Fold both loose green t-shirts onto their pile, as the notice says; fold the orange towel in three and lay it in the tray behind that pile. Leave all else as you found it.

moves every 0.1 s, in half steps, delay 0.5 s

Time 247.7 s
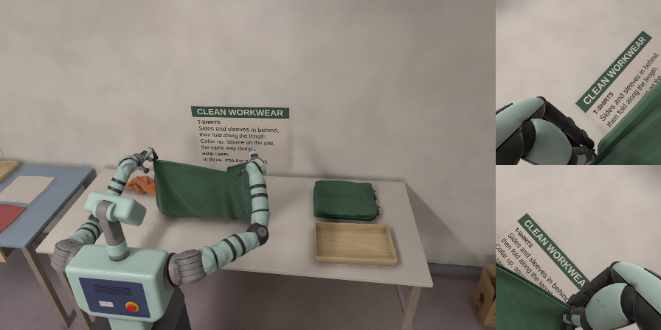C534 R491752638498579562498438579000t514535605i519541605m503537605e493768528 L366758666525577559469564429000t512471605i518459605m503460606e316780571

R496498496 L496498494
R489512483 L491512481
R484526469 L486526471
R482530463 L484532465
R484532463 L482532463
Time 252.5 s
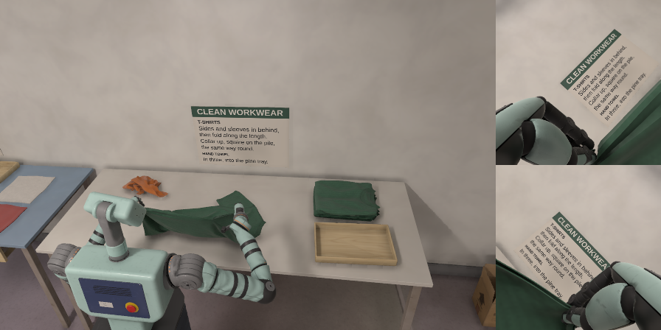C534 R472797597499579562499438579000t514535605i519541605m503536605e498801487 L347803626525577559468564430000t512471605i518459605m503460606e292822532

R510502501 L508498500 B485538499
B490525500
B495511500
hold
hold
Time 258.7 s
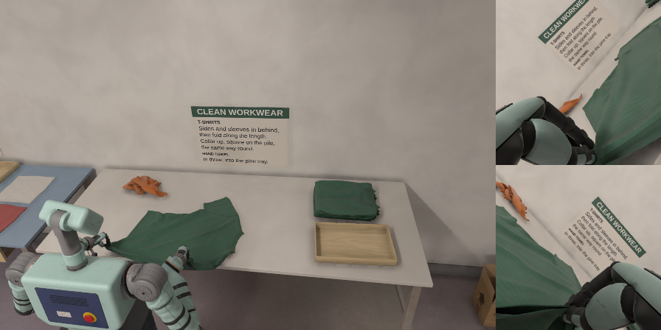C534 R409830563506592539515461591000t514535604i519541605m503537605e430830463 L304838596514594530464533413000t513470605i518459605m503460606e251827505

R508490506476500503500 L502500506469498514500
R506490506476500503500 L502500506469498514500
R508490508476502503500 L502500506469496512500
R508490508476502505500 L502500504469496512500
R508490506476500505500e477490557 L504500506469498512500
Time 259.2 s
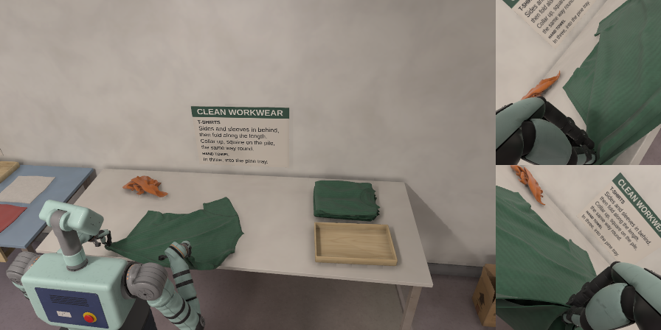C534 R411828564502599517515483597000t514535604i519542605m503537605e427831477 L305839598502600502464503407000t513470605i518459605m503460606e255823520

R508490506474500503500e491484554 L504500506469498512500
R508492506476500503500e501482548 L502500504473498513500
R506494504e504488528 L500498502484500507500
R502496500496500500500e501496510
Re500498504
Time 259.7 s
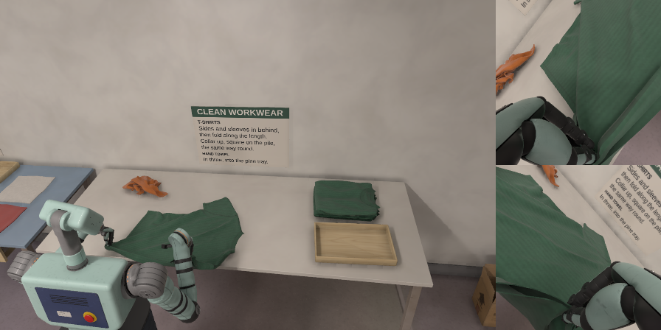C534 R412827566499600496516504599000t514536604i519542605m503537605e421831489 L305840599492597475467474409000t513470605i518459605m503460606e260819531

hold
hold
R500496498
hold
hold
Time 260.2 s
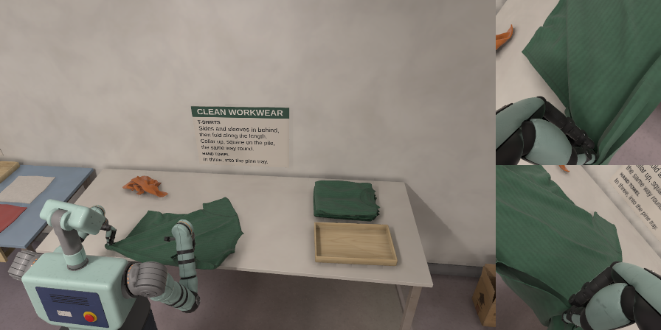C534 R414826567497598483515518597000t514536604i519542605m503537605e420828499 L305841599486591460470457415000t513470605i518460605m503460607e265814539

L500498496
L500498494 B502500500
L498496492 B503500500
L499496490 B504500500
L497498488e502508492 B505500500
L497498486 B507500500
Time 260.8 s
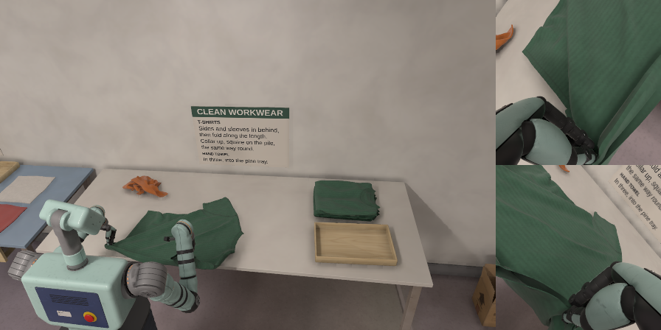C534 R414826567497598483515517597000t514536604i519542605m503537605e420828499 L305841599486591460470458415000t512470605i518459605m503460607e265814539

L497496482 B508500500
L497496480 B508500500
L497498480 B509500500
L495496476 B511500500
L495496474 B512500500
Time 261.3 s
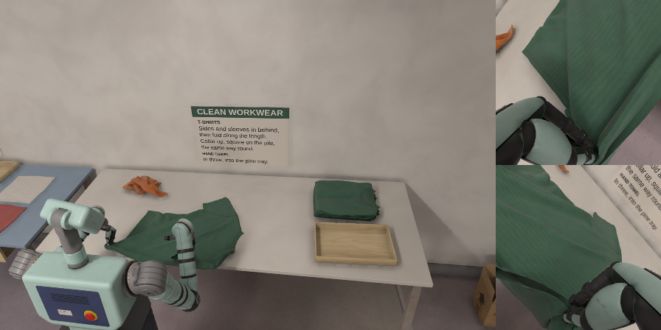C534 R414826569497598483515517597000t514536604i519542605m503537605e421828500 L305841599486591460470458414000t512470605i518459605m503460607e265815539

L495498474 B513500500
L496498472 B513500500
L496498472 B514500499
L494498468 B515500499
L494498468 B515500500
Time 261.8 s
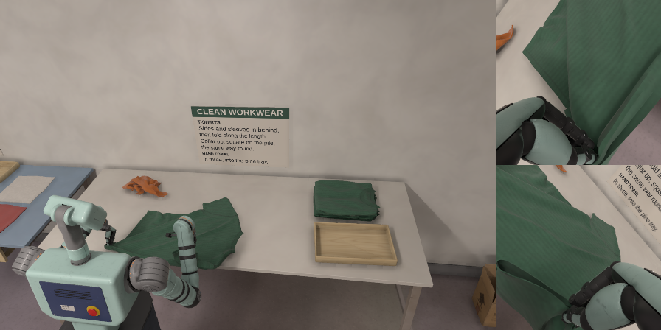C534 R415826574497598483515517597000t514536604i519542605m503537605e422828507 L305840599486591460470458414000t512470605i518459605m503460607e263817541

L494496468e491510481 B515500500
L494496466 B516500500
L496498466 B517500500
L496498466 B517500500
L494498466 B517500500
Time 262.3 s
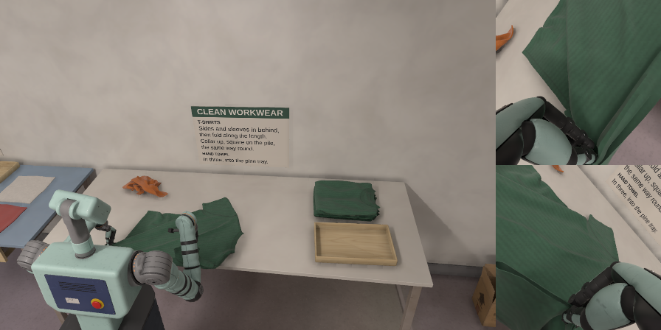C534 R416826582497598483516517597000t514536604i519542605m503537605e423828514 L305841599486591461470458414000t512470605i518459605m503460607e260819544

L494496464 B517500500
L494496464e487504477 B517500500
L494496466 B516500499
L494498466498498500500 B516500499
L494498466 B516500500
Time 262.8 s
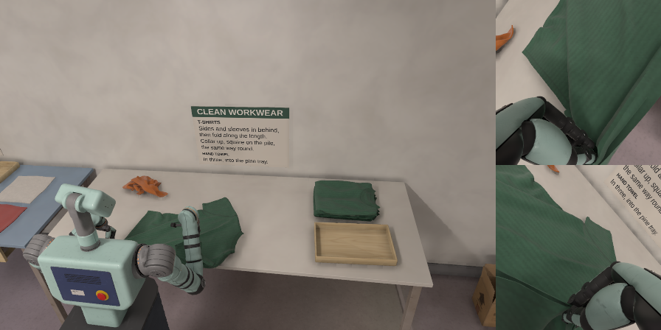C534 R418826591497598483515517597000t514536604i519542605m503537605e424828524 L305841599486591461470458414000t512470605i518459605m503460607e257821548

L494498468 B516500500
L494498470 B515500500
L496498470e491504479 B514500500
L496496470e493506480 B514500500
L496496472e491502483 B513500500
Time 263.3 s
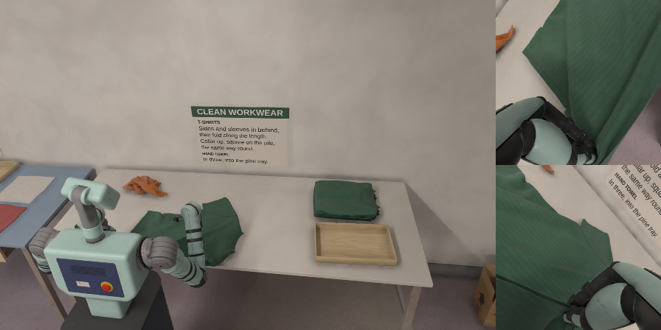C534 R419826600497598483516517597000t514536604i519542605m503537605e426828532 L305841598487591460471458414000t512470605i518459605m503460607e254821551

L495498474 B512500500
L495498476 B512500500
L495498478 B511500500
L497498480 B509500500
L497496482 B508500500
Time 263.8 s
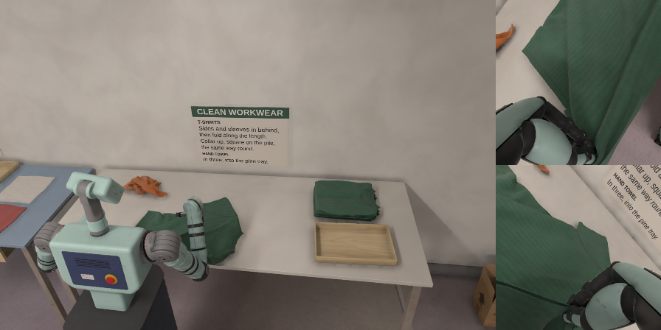C534 R420826607497598483516517597000t514536604i519542605m503537605e427828538 L305840598487591460471458414000t512470605i518460605m503460607e253822553

L497496482 B507500500
L499498486 B506500500
L499498488 B505500499
B504500499
L498496494
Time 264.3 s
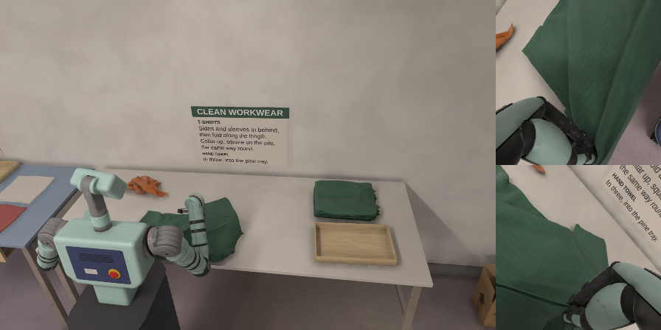C534 R421826614497598483516517597000t514536604i519542605m503537605e428828545 L305841599487591460471458414000t512470605i518460605m503460607e250821555

B501500501
hold
L500498496
hold
hold
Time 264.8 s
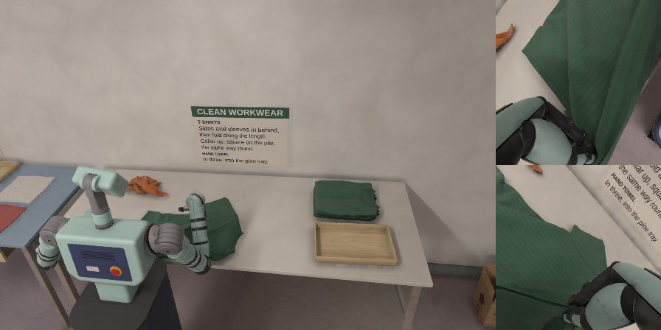C534 R422826616497598483516517597000t514536604i519542605m503537605e428828548 L305841599486591460470458414000t512470605i518460605m503460607e250821556

L500496498
hold
R502504502494500502500e508494506 L502500502496498502500
R504516508484500503500e523486517 L502506508490496503500e494484530
R507524514476500503500e533478524 L503508512484496503500e490478541
R507526516474500505500e537474528 L503508514484494505500e490476543
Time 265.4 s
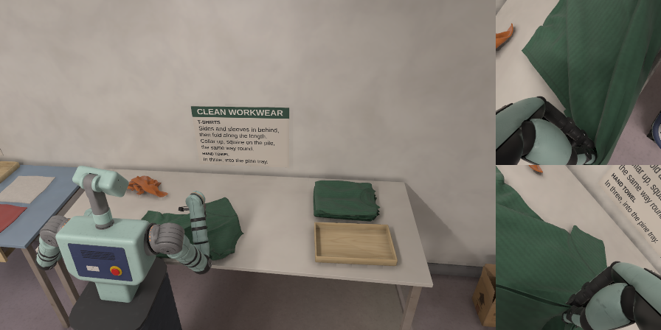C534 R422826616497598483516517597000t514536604i519542605m503537605e428828548 L305840598487591460471457414000t512470605i518460605m503460607e249821556

R507526514476500505500e539472526 L501508514484494505500e496478540
R507524512476500505500e539470524 L501508512484494503500e500484532
R507522512476500505500e535468528 L503508510484494503500
R507524512476500505500e528468530 L503508512484494503500
R507526514476500505500e522468529 L501510512484496503500
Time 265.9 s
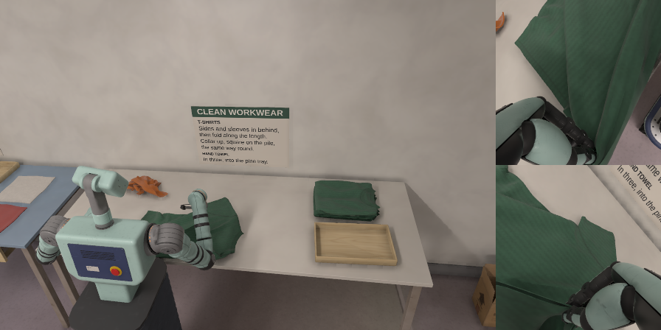C534 R423831619495594467515533593000t514536604i519542606m503537605e434823553 L305843601485585450475448418000t512470605i518459605m503460607e248816564

R507524514476500505500t505538474e516466531 L501510512484496505500e506484528
R505524514478500505500e510468533 L503508512486494505500e504480532
R505526514478500505500e502468534 L503508512486494503500e504482530
R507526512476502505500e492472538 L501510512484494503500
R507524512476502505500 L501508512484494505500
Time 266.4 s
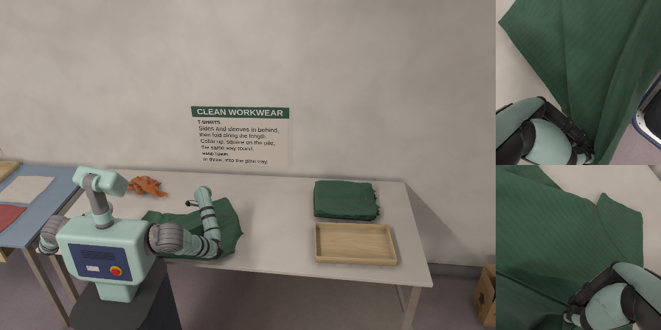C534 R424839622492583445513556582000t514536604i519542606m503537605e443814561 L306846604485576436481435427000t512469605i518459605m503460607e249813572

R505526514478500505500 L501508512484494505500
R505526514478498503500 L501510512486494503500
R504518508484498501500 L502506508490496501500
R500506500494500500500
hold
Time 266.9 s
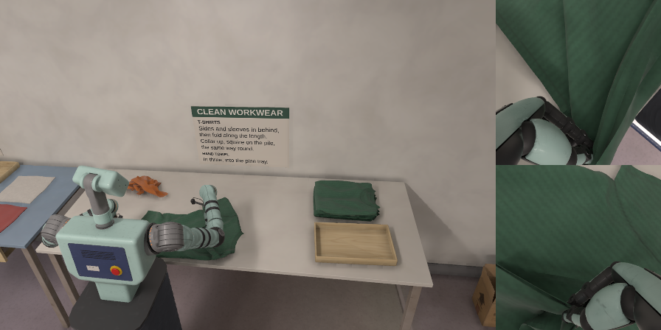C534 R426846626488567427511574566000t514536604i519542606m503536605e442806571 L307849608486564424488423437000t512469605i518459605m503460607e251808581

hold
hold
hold
R500496498
hold
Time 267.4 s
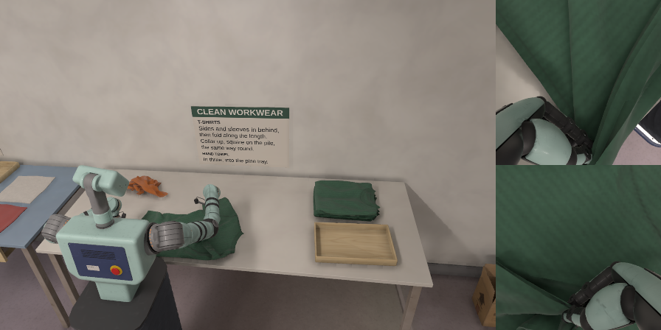C534 R427851629487557419509582556000t514536604i519542606m503536605e437802577 L307850610487557419491418444000t512469605i518459605m503460607e253807584

hold
hold
hold
hold
hold
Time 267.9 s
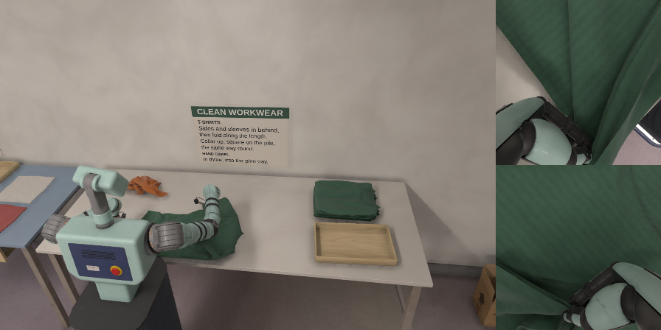C534 R427850628487557419509582557000t514536604i519542606m503536605e437802577 L307850609487557419491418443000t512469605i518459605m503459607e253807584

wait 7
L500498500
R500498504502500500500 L501500510
R499502512504500500500 L505502520
R497502514504500500500 L505502524
R497502514504500498500 L505504526
R497502514504500498500 L505504526
R497502512506500498500 L505502522
R498498506 L503500512
hold
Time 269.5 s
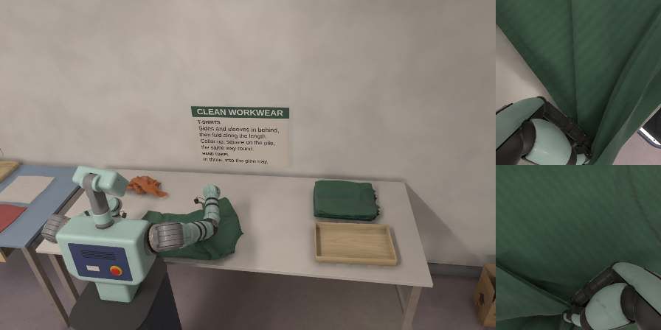C534 R427851630487559420509581558000t514536604i519542606m503536605e436801578 L307851612487557419491418443000t511469605i518460605m503459607e255807585

hold
L498496498
hold
Ri494470481
hold
